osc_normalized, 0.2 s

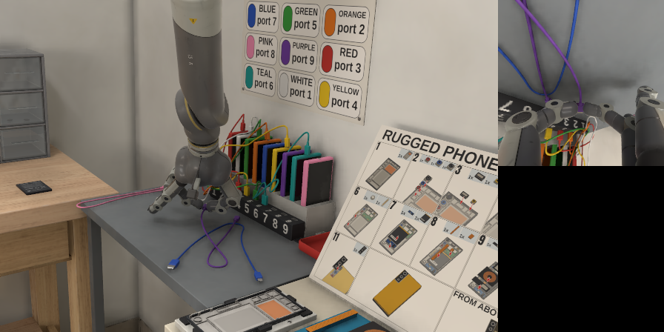R 634 -107 36, 38 27 -88, -40 91 10, 7, tips 0 -17 158, 30 106 172, 0 13 160, -30 95 176. Base. Camera -263 -810 473, 80 53 -29, 56 -83 4

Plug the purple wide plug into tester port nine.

[-0.048, -0.009, 0.042, 0.000, 0.086, -0.192, 1.00, 0.000, 0.000, 0.000, 0.000, 0.000, 0.000, 0.000, 0.000, 0.000, 0.000, 0.000, 0.000, 0.000, 0.000, 0.000]
